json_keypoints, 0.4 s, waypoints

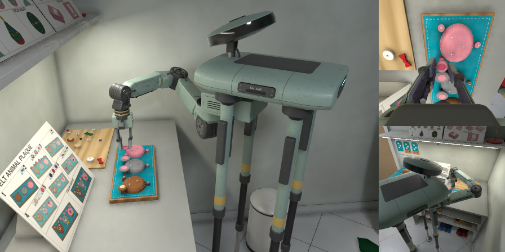R 563 180 89, 0 0 -100, -78 -62 0, 28. Base. Camera -307 1060 752, 47 -77 -43, -85 -52 1
{"arm": {"points": [563.5, 179.6, 209.2, 581.8, 194.5, 89.1, 544.2, 164.7, 89.2]}, "base": [0.0, 0.0, 0.000]}

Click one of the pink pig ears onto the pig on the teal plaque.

{"arm": {"points": [563.2, 180.2, 187.9, 578.3, 192.6, 67.8, 547.1, 167.8, 67.9]}, "base": [-0.3, 0.0, 0.000]}
